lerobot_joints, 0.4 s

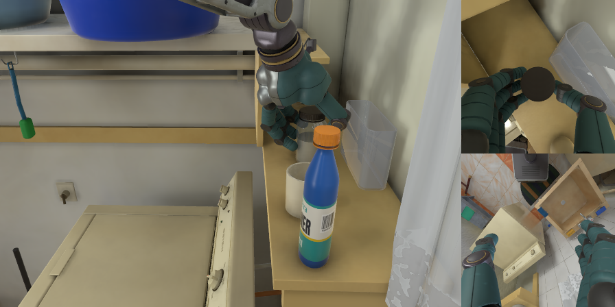R joints -36 36 -5 80 -14 76 -53, 640 107 233, 0 0 -100, 0 100 0, 202, tips 0 -119 232, 37 116 235, 0 116 235, -37 116 235. L joints 55 40 -46 58 27 40 101, 187 1202 77, -2 53 -85, 98 19 9, 64, tips 0 44 230, 37 -39 233, 0 -49 235, -37 -36 233. Torso joints 432. Camera 659 515 425, -67 60 -44, 67 74 -1
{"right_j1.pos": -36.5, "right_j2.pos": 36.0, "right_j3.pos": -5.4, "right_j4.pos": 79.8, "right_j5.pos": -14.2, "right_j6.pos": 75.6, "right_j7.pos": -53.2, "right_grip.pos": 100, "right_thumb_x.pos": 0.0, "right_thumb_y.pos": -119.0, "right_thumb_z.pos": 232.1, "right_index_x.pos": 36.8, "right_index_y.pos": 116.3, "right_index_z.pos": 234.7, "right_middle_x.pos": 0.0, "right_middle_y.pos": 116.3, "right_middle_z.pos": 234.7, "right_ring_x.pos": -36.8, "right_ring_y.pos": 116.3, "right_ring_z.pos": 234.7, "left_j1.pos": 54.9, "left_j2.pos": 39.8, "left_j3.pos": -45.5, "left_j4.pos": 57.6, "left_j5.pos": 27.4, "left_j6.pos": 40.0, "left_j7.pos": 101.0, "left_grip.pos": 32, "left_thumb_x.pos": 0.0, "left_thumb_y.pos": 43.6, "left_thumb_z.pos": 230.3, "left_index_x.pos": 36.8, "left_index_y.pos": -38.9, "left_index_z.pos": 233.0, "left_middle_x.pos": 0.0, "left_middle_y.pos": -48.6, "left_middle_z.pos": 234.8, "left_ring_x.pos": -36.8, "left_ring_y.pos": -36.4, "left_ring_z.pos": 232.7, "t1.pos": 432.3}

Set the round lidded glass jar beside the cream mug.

{"right_j1.pos": -36.4, "right_j2.pos": 36.0, "right_j3.pos": -5.4, "right_j4.pos": 79.8, "right_j5.pos": -14.2, "right_j6.pos": 75.6, "right_j7.pos": -53.3, "right_grip.pos": 100, "right_thumb_x.pos": 0.0, "right_thumb_y.pos": -119.0, "right_thumb_z.pos": 232.1, "right_index_x.pos": 36.8, "right_index_y.pos": 116.3, "right_index_z.pos": 234.7, "right_middle_x.pos": 0.0, "right_middle_y.pos": 116.3, "right_middle_z.pos": 234.7, "right_ring_x.pos": -36.8, "right_ring_y.pos": 116.3, "right_ring_z.pos": 234.7, "left_j1.pos": 48.9, "left_j2.pos": 37.2, "left_j3.pos": -49.8, "left_j4.pos": 62.3, "left_j5.pos": 24.7, "left_j6.pos": 39.9, "left_j7.pos": 106.2, "left_grip.pos": 24, "left_thumb_x.pos": 0.0, "left_thumb_y.pos": 22.0, "left_thumb_z.pos": 224.7, "left_index_x.pos": 36.9, "left_index_y.pos": -29.9, "left_index_z.pos": 230.9, "left_middle_x.pos": 0.0, "left_middle_y.pos": -26.1, "left_middle_z.pos": 230.2, "left_ring_x.pos": -36.9, "left_ring_y.pos": -30.4, "left_ring_z.pos": 231.4, "t1.pos": 432.3}
